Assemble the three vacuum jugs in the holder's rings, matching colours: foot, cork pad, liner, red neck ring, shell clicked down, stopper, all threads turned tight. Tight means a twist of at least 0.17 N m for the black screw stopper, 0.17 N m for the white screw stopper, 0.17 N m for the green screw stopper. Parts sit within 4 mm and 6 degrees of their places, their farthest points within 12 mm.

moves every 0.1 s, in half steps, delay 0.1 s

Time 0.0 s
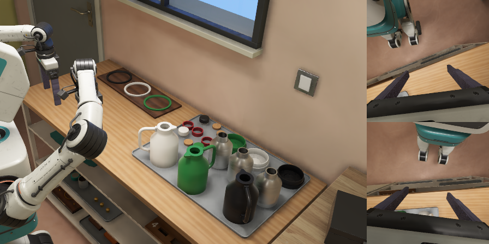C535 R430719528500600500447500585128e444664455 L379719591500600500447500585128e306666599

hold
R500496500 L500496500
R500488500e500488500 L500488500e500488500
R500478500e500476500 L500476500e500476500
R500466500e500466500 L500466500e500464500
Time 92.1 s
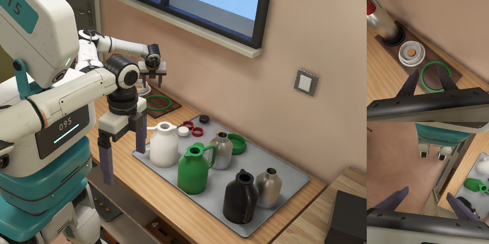C535 R470673440500600500548500588128e414617392 L473753679497589546600500506060e413670614

L568482411496522499500
L568482411496520501500
L567482413497520501500
L567482413497522501500e523500506
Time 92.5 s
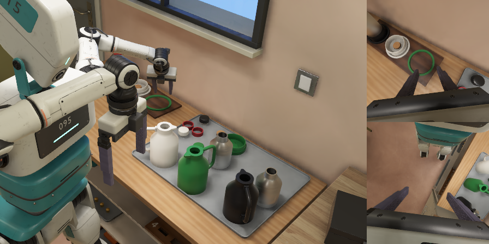C535 R470673440500600500548500588128e414616392 L489749657505590544599500488060e415667614

L567480413496522499500
L569480414496522499500
L567480413497520501500
L568482411497520501500e552506507
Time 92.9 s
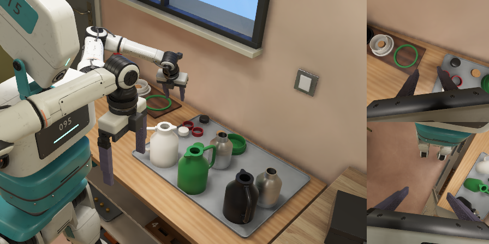C535 R470673440500600500548500588128e414617392 L504744638512590541596500472060e421667616

L568482411497522501500e558508505
L567480413497522501500e560508503
L567480413497522501500
L569480414496520499500
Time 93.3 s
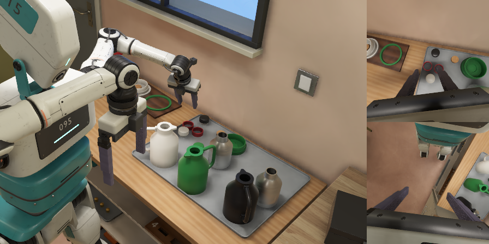C535 R470673440500600500548500588128e414617392 L518740618517591538590500457060e434668616

L566482410497520501500
L566480410497522501500
L567482413497522501500
L567482413497522501500
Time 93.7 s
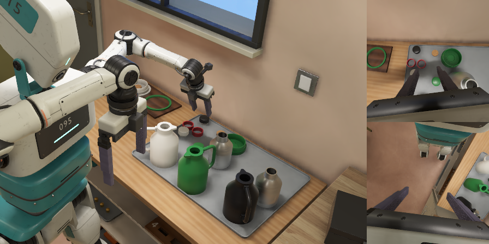C535 R470673440500600500548500588128e414617392 L532736598522592533582500443060e450668614

L566484410497522501500
L568486411498520499500
L568488411498520499500
L568490411498522499500
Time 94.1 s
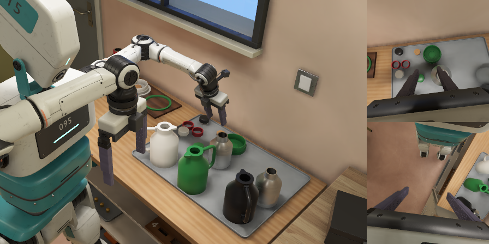C535 R470673440500600500548500588128e414617392 L546732579526592528572500431060e468669608

L566492410497522501500
L566494410499522502500
Re499500502 L566494410500522500500e569500441
L569492409498522499500e563496437
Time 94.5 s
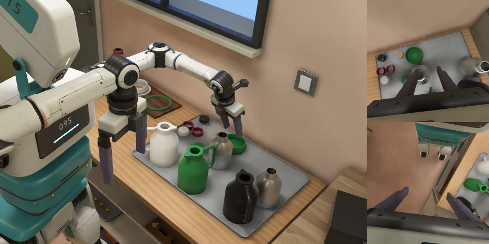C535 R470673440500600500548500588128e414617392 L559731561528593523562501421060e484671596

L568490411498522499500e561498432
L566494410497522501500e558498427
L566494410497522501500
L566492410498522499500
